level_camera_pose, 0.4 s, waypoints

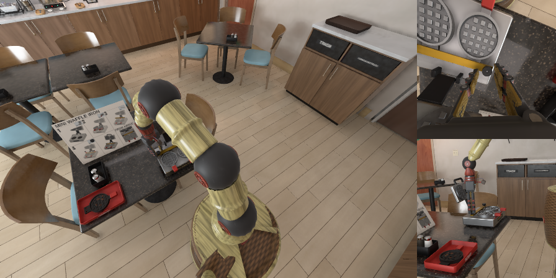R -325 863 528, -1 100 0, -60 -1 -80, 40. Camera 1732, 0 81 59, 100 0 0
R419716382499600500440499420040

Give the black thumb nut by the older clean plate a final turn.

R419717382499600500439499421017
